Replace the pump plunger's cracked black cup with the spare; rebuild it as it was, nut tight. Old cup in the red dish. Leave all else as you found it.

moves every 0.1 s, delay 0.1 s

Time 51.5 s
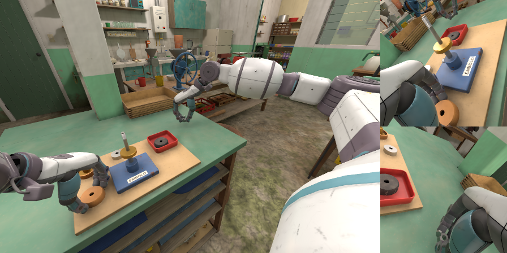C531 R495587410500600500402500521010t521541653i530574654m506570654e618541353 L433592313500600500489500401050t522479653i530408654m506408654e360551196

L500482500t500491499e500486502
L500468500e500480503
L500457500e501476505
L500449500e501470504
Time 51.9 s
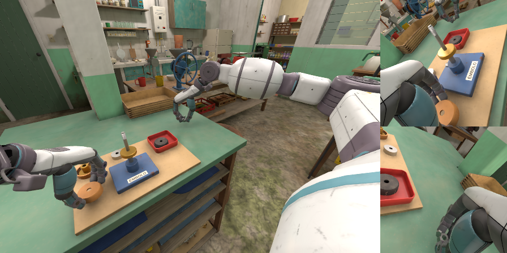C531 R495587410500600500402500521010t521541653i530574654m506570654e618541353 L433582313500600500489500401049t522478653i530409654m506409654e360544197

L501446501
L504446504
L508448508500501500500
L513456515500505500500e507474522
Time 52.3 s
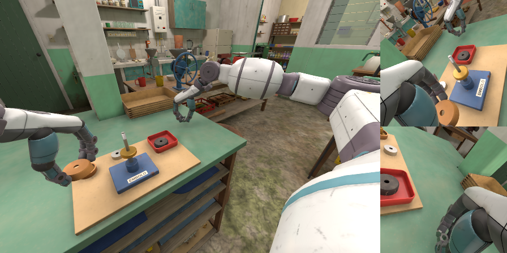C531 R494587410500600500402500521010t521541653i530574654m506570654e618541354 L434560314500600500489500401049t522478653i530409654m506409654e361532202

L519466520499511500500
L524477525499515500500
L528486529500517500500
L529494531500517500500
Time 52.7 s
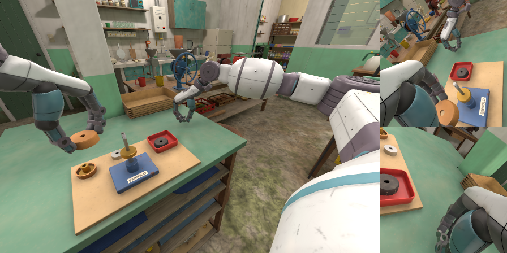C531 R494587410500600500402500521010t521541653i530574654m506570654e618541354 L442547322500600499472499404049t522478653i530409654m506409654e366526216

L528500530500516499500e515504540
L522508522501512499500e510506526
L513514514501507500500e505510515
L505518505e501513506
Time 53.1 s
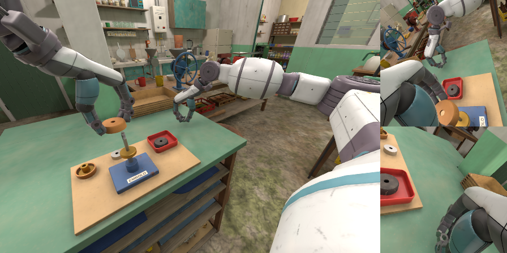C531 R494587410500600500402500521010t521541653i530574654m506570654e618541353 L453548333500600499453499412049t522478653i530409654m506409654e370529228

L501518501e499512501
L500511500e498505497
L500505500
hold
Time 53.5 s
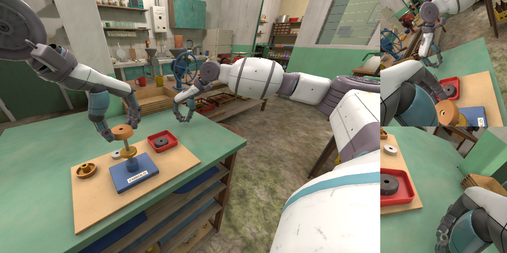C531 R495587410500600500402500521010t521541653i530574654m506570654e619541353 L454554334500600500452500412049t522478653i530409654m506409654e370531229

hold
hold
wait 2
L500500501
L500501502
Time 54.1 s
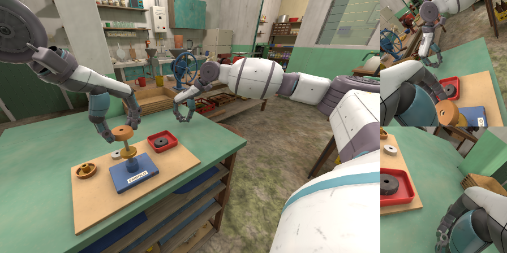C531 R494587410500600500402500521010t521541653i530574654m506570654e618541353 L454554334500600500452500412049t522478653i530409654m506409654e370532229

L501506501
L501511500
L500517500
L500523500
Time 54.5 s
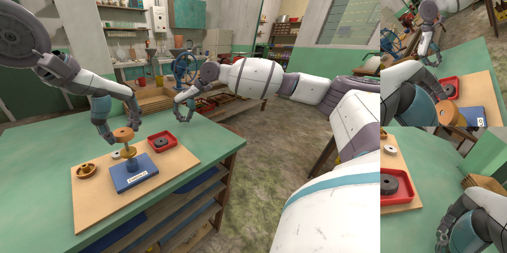C531 R494587410500600500402500521010t521541653i530574654m506570654e618541353 L454557335500600500452500412049t521478653i530409654m506409654e370534229

L500528500
L500530500
L500525500e498512497
L500517500e498507497
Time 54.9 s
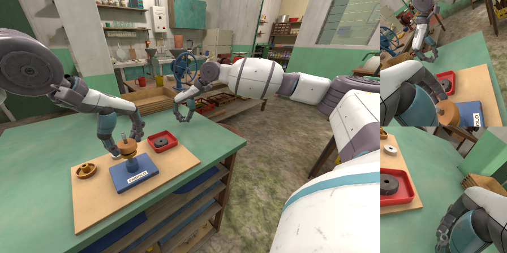C531 R495587410500600500402500521010t521541653i530574654m506570654e618541353 L454569335500600500452500412049t521478653i530409654m506409654e369541228

L500508500
hold
L500500500
hold
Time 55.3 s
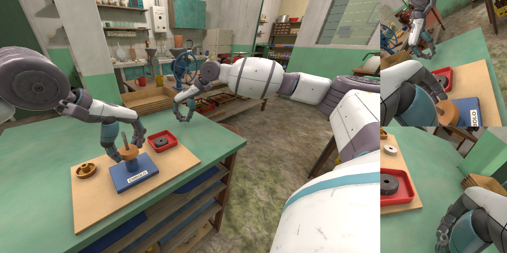C531 R495587410500600500402500521010t521541653i530574654m506570654e619541353 L454571335500600500452500412049t521479653i530409654m506409654e369541228

hold
hold
Lt500495500i500502500m500502500
Lt500499500i500501500m500501500
Lt500501500i500499500m500499500
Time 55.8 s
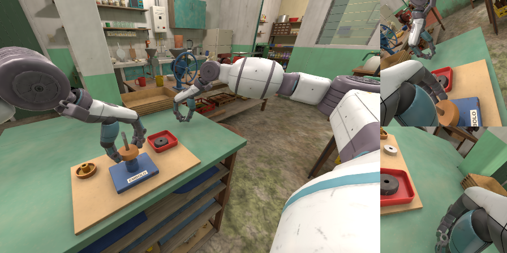C531 R495587410500600500402500521010t521541653i530574654m506570654e618541353 L454571335500600500452500412051t521480653i530408654m506408655e369541228

hold
Li500499500m500499500
Lt500501500i500499500m500499500
Lt500503500i500496500m500496500
Li500497500
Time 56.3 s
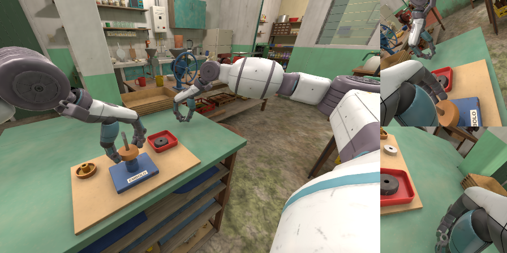C531 R495587410500600500402500521010t521541653i530574654m506570654e618541353 L454571335500600500452500412055t521482653i530407654m506406655e369541228

Li500497500m500496500
Lt500499500m500498500
L500493500t500498500
L500481500i500499500
